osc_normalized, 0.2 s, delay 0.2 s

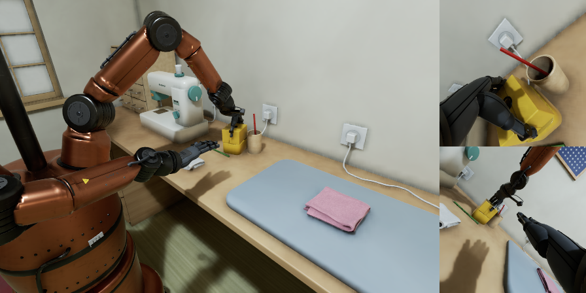R 267 387 108, -11 55 -83, 3 84 55, 25, tips 47 87 62, 22 120 81, 4 129 85, -15 122 81. L 136 695 92, 1 -1 -100, 34 -94 1, 81, tips 13 9 102, 18 -94 100, 3 -91 105, -10 -92 101. Camera 845 -27 523, -67 59 -44, 68 74 -5

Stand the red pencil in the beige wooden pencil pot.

[0.000, 0.000, 0.000, 0.000, 0.000, 0.000, 0.39, 0.000, 0.000, 0.000, 0.000, 0.000, 0.000, 0.000, 0.000, 0.000, 0.000, 0.000, 0.000, -0.104, 0.063, 0.009, 0.009, 0.005, 0.023, -0.82, -0.006, 0.002, -0.005, 0.000, 0.000, 0.000, -0.001, 0.007, 0.000, 0.000, 0.000, 0.000]
